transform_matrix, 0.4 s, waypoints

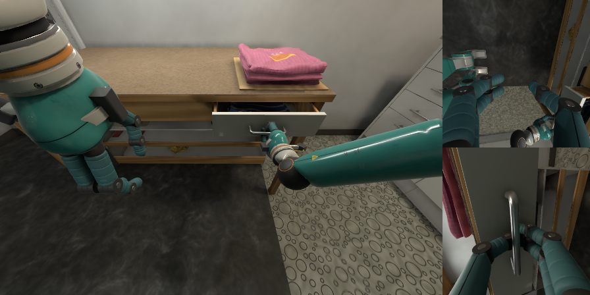R 601 -162 709, 96 0 -27, -27 -1 -96, 0, tips 0 2 141, 12 2 143, -12 -1 143. L 335 142 855, 16 0 -99, 99 0 16, 40, tips 0 29 145, 12 -28 146, -12 -28 146. Base. Head 0 46. Camera 188 0 1044, 70 0 -72, 0 -100 0
right matrix: 0.001 -0.265 0.964 0.601 -1.000 -0.009 -0.001 -0.162 0.009 -0.964 -0.265 0.709; gripper: 0.000; thumb: 0.000 0.002 0.141; index: 0.012 0.002 0.143; middle: -0.012 -0.001 0.143
left matrix: -0.003 0.988 0.155 0.335 1.000 0.003 0.002 0.142 0.002 0.155 -0.988 0.855; gripper: 0.040; thumb: 0.000 0.029 0.145; index: 0.012 -0.028 0.146; middle: -0.012 -0.028 0.146
base: 0.000 0.000 0.000
head: 0.000 0.798

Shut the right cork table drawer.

right matrix: -0.003 -0.257 0.966 0.636 -1.000 -0.008 -0.005 -0.162 0.009 -0.966 -0.257 0.713; thumb: 0.000 0.021 0.127; index: 0.012 -0.014 0.134; middle: -0.012 -0.018 0.134
left matrix: -0.004 0.988 0.155 0.335 1.000 0.003 0.002 0.142 0.002 0.155 -0.988 0.854; gripper: 0.041; thumb: 0.000 0.030 0.145; index: 0.012 -0.029 0.147; middle: -0.012 -0.029 0.147
